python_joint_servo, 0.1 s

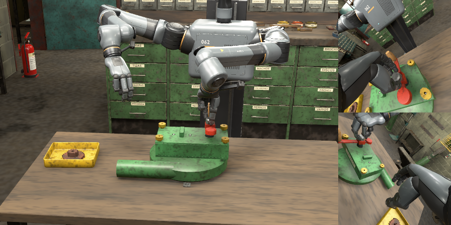R joints 82 102 -74 118 108 -50 -2, 557 -304 244, 0 0 -100, 82 57 0, 51, tips 17 13 123, 27 80 125, 6 80 125, -13 40 67. L joints 93 24 -72 52 127 -109 -110, 570 9 184, 0 0 -100, 96 28 0, 26, tips 17 -26 123, 26 -69 124, 6 -68 124, -13 -42 57. Torso joints 580. Base. Camera 1935 142 763, -91 -18 -38, -20 98 0
right.servo_j([1.424, 1.778, -1.293, 2.053, 1.882, -0.881, -0.029])
right.gripper.move(0.051)
right.move_thumb(0.017, 0.013, 0.123)
right.move_index(0.027, 0.080, 0.125)
right.move_middle(0.006, 0.080, 0.125)
right.move_ring(-0.013, 0.040, 0.067)
left.servo_j([1.618, 0.416, -1.251, 0.905, 2.221, -1.905, -1.918])
left.gripper.move(0.026)
left.move_thumb(0.017, -0.026, 0.123)
left.move_index(0.026, -0.069, 0.124)
left.move_middle(0.006, -0.068, 0.124)
left.move_ring(-0.013, -0.042, 0.057)
torso.move(0.580)
base.move(0.000, 0.000, 0.000)

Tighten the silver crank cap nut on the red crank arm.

right.servo_j([1.425, 1.779, -1.293, 2.057, 1.878, -0.881, -0.024])
right.move_index(0.027, 0.081, 0.125)
right.move_ring(-0.013, 0.041, 0.067)
left.servo_j([1.587, 0.581, -1.266, 1.106, 2.296, -1.667, -1.600])
left.gripper.move(0.029)
left.move_thumb(0.017, -0.024, 0.123)
left.move_index(0.026, -0.071, 0.124)
left.move_middle(0.006, -0.070, 0.124)
left.move_ring(-0.013, -0.041, 0.058)
base.move(0.000, 0.000, -0.001)
